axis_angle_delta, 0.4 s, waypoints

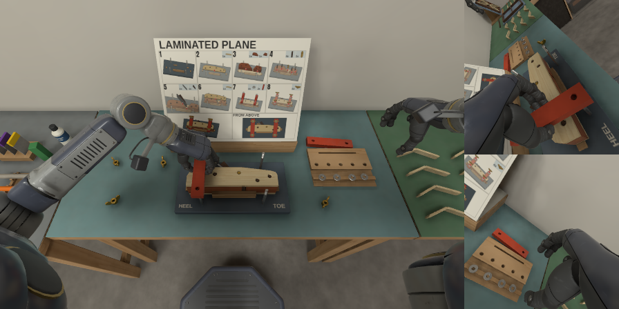R 429 -382 240, 0 0 -100, 100 0 0, 66, tips 15 6 124, 24 87 126, 6 87 125, -10 41 66, -22 39 60. L 404 88 125, -2 -2 -100, 0 100 -2, 27, tips 15 -24 124, 23 -67 125, 7 -67 125, -10 -42 56, -22 -42 51. Base. Head 0 57. Camera 103 -1 667, 54 0 -84, 0 -100 0

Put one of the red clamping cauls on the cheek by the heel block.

right position: 0.0 0.0 0.0; gripper: 6.6; thumb: 0.0 0.0 0.0; index: 0.0 0.0 0.0; middle: 0.0 0.1 0.0; ring: 0.0 0.0 0.0; little: 0.0 0.0 0.0
left position: 0.0 0.0 -2.1; gripper: 1.2; thumb: 0.1 -1.4 -0.3; index: -0.1 0.7 -0.1; middle: 0.0 0.6 -0.2; ring: 0.0 0.0 0.0; little: 0.0 0.0 0.0
base: 0.0 0.0 0.0
